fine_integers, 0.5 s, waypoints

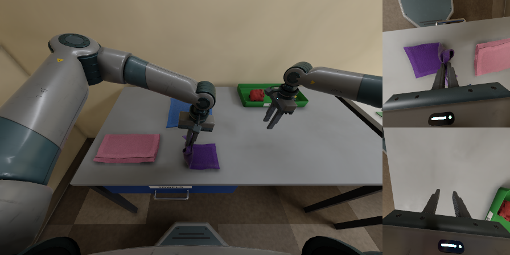R 607 -388 912, 0 0 -100, 100 0 0, 41. L 488 5 910, 0 18 -98, 0 98 18, 8. Base. Head 0 49. Camera 134 -2 1423, 66 0 -75, 0 -100 0
60745,-38819,91188,-22211,-22209,73,4098,48850,523,90995,-30,31270,2852,765,0,0,0,-11,8505

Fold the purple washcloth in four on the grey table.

60730,-38812,91176,-22209,-22205,68,4098,48766,-5298,89890,85,30967,4809,444,-18,-1,0,-8,8499
